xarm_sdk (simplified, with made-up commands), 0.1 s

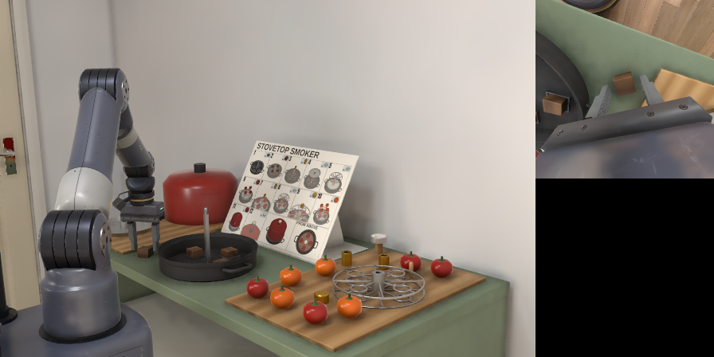R 412 384 30, 1 0 -100, -56 83 0, 54. Base. Camera -413 -1142 562, 62 75 -20, 77 -64 -3
arm.set_servo_cartesian([412.3, 384.3, 30.2, -179.9, 0.5, -145.7])
arm.set_gripper_position(418)
base.move(0.0, 0.0, 0.0)

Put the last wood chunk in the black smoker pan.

arm.set_servo_cartesian([411.8, 383.6, 21.4, -179.9, 0.5, -145.7])
base.move(0.0, -0.2, 0.0)
